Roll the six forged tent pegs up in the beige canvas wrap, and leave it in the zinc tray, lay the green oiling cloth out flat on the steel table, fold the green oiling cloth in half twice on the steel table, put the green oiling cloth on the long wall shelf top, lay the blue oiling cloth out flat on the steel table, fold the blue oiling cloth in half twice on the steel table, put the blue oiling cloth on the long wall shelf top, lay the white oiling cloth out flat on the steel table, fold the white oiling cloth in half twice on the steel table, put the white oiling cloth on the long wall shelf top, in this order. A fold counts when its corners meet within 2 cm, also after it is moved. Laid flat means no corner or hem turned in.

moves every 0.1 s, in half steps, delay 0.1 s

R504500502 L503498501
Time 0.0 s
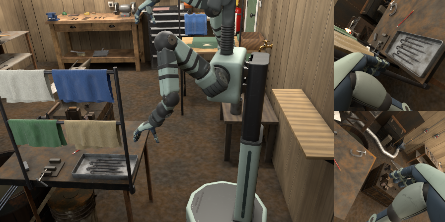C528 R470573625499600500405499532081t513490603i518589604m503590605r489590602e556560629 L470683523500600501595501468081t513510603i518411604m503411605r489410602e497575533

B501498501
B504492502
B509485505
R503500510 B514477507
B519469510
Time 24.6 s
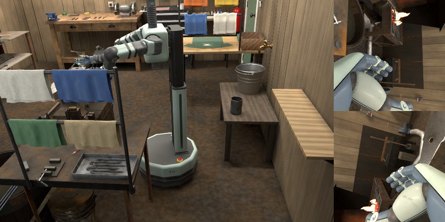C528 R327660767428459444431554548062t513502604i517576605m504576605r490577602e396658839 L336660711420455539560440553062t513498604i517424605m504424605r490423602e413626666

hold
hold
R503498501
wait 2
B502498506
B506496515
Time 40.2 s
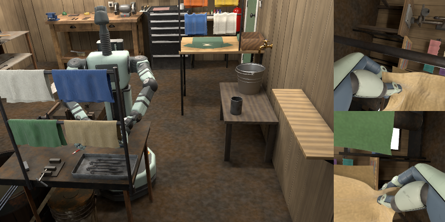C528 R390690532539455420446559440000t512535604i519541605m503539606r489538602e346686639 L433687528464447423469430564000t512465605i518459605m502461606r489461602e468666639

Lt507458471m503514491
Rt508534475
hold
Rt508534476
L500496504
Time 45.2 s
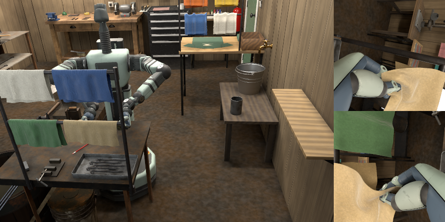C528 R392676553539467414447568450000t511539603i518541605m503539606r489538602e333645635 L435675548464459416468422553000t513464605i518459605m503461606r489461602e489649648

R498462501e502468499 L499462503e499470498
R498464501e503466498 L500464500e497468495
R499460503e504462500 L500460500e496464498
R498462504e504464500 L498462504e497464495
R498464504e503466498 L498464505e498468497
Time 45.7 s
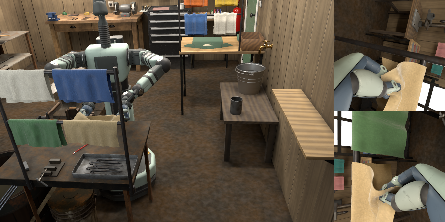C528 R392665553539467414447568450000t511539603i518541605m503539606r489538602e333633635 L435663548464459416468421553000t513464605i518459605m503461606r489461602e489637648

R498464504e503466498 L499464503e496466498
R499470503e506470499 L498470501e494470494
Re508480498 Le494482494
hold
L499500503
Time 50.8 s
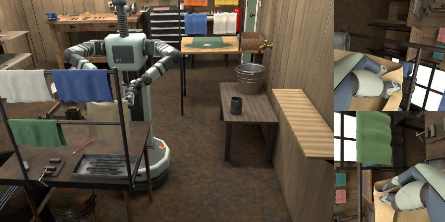C528 R395659583525467409440568458000t511539603i518541605m503539606r489538602e349626673 L436658572451459423476421557000t513463605i518458605m503461606r489461602e505631662

hold
hold
hold
hold
hold
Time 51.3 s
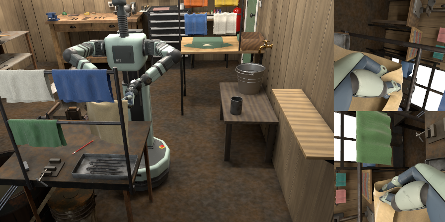C528 R395659583525467409440568458000t511539603i518541605m503539606r489538602e349626673 L436658572451459423476421557000t513463605i518458605m503461606r489461602e505631662

hold
hold
hold
hold
hold
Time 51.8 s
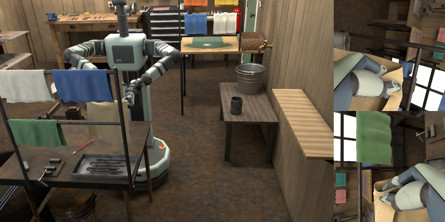C528 R395659583525467409440568458000t511539603i518541605m503539606r489538602e349626673 L436658572451459423476421557000t513463605i518458605m503461606r489461602e505631662

R498500505502498499500 L500500509502498499500
R495502507504496500500 L502504515504496500500
R493506511508494498500 L502510524508494498500
R491512517512492498500 L504516532512492498500
R491518521515490498500 L507522540517488497500
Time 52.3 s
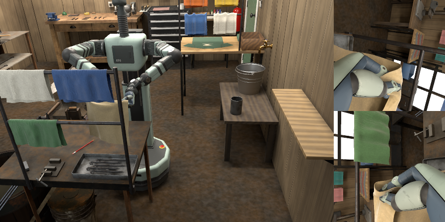C528 R394661584528470409442571459000t511539603i518541605m503539606r489538602e346625674 L437660575454463420473419553000t513463605i518458605m503461606r489461602e506631663

R491522521517488497500 L506526543517486497500
R494526522519486496500 L504530539517486497500
R496530521519488496500 L504534535519488496500
R496536521517492497500 L504536528516492496500
R498542522515498498500 L504540523512498498500
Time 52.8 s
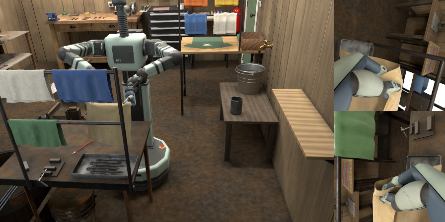C528 R393668589537484409448578465000t511539603i518541605m503538605r489538602e339625676 L439668584462478410466413536000t513464605i518458605m503461606r489461602e507636663

R500546521513500499500 L503544521513500499500
R501546522512500500500 L505548520513500499500
R500546525513500499500 L503546521513498499500
R499544526513500499500 L502544524514498497500
R498540529515500498500 L504538528515500498500
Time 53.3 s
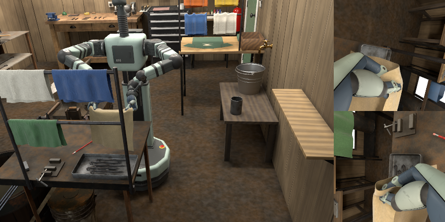C528 R394681594538495408449582475000t511539603i518541605m503538605r489538602e339630676 L439681590463489408465410525000t513464605i518458605m503461606r489461602e506641663

R500536532517502497500 L504534532518500499500
R501534538520502498500 L505532536518500499500
R502532540520500498500 L504532539519500496500
R501530543518500499500 L505530541519500496500
R501530543518500499500 L504530544520500498500
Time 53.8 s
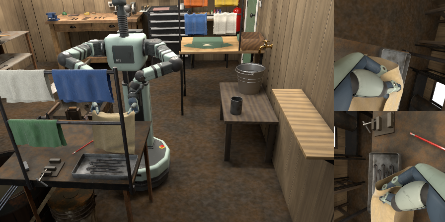C528 R395690602538508408450586487000t512539603i518541605m503538605r489538602e338633676 L440690597462503408463408512000t513464605i518458605m503461606r489461602e506644663

R501530543518500499500 L504530544518498499500
R501530543520502498500 L505530541518498499500
R500532541520502498500 L504532539520500498500
R501534538520500498500 L505532536520500498500
R500536537520500498500 L503534537520500498500
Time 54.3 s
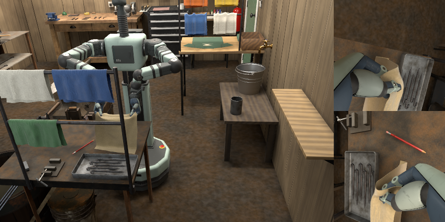C528 R396699613538523410452588502000t512539603i518541605m503538605r489538602e338635676 L441699608462519409462408496000t513464605i518458605m503461606r489461602e505646663

R502536536518500499500 L503534537520500498500
R502534536518500499500 L505536536520500498500
R502534536520500498500 L504536535520500498500e491494496
R502536536520500498500 L504538535520498498500e486484492
R500538537520500498500 L504536535519498496500e486488492
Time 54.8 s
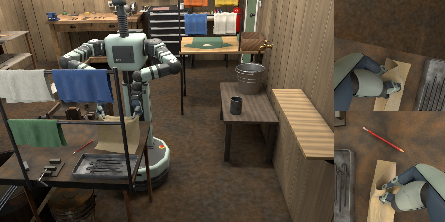C528 R397710622539538416454587518000t512538603i518541605m503538605r489538602e339639676 L442710618463537415460411479000t513464605i518458605m503461606r489461602e503646662

R500536537520500498500 L504536535519500496500e491500496
R502536536518502499500 L504536535520500498500
R502536536518502499500 L505536536520500498500
R502536536520500498500 L505536536520500498500e496502498
R500534537520500498500 L505536536520500498500e491496496
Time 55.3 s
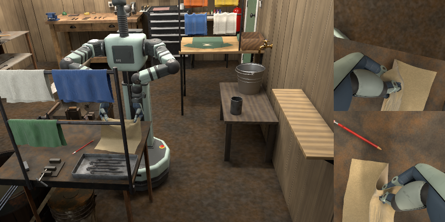C528 R398720632539551424455583533000t512538603i518541605m503538605r489538602e340643676 L443720627464551422459416464000t513464605i518458605m503461606r489461602e502647662

R500534537520500498500 L504534535520500498500e492502498
R501534538518500499500 L505534536520500498500e496510500
R501532538516500500500 L506532538517500497500
R501532538515500498500 L505532541515500498500
R502534540515500498500 L505532541515500498500
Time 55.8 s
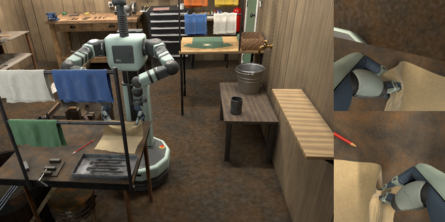C528 R399730641541562433456577546000t512538603i518541605m503537605r489538602e341647676 L444730636465564431457424451000t513464605i518458605m503461606r489461602e500649662

R500532541515500498500 L505532541515500498500
R500530541515500498500 L504532539515500498500
R502530540515500498500 L505532541517500497500
R502530540515500498500 L505530541517500497500
R501528538513500499500 L503526537513500499500
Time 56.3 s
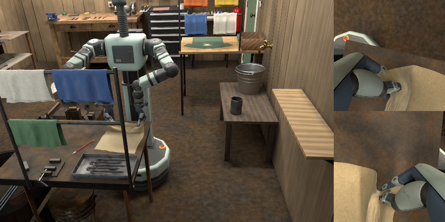C528 R400738652542570442458571556000t512538603i518541605m504537605r489538602e341652677 L445739647466573441456432441000t513464605i518458605m503461606r489461602e500653662

R500522532512500500500 L503524533512500500500
R499516523509500500500 L505518525509500500500
R500510516 L504510516506500499500
R498504508503500501500
L500502504
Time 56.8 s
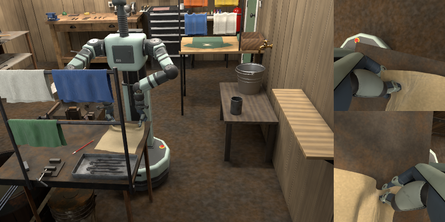C528 R400743658542574448458567561000t512538603i518541605m504537604r489538602e341655677 L446743653467578446456437436000t513464605i518458605m503461606r489461602e499655663

R498500501
hold
Rt507534477 Lt506459472i497524485
Rt505524485i497484491m501495496r500504500 Lt504470482i498516491m501507494r500496500
Rt502503497i499501499m500508500r500510501 Lt501493495i499500498m500494498r500490500
Rt501487501i500513501m500515501r500512500 Lt500511499i500488500m500488499r500488500
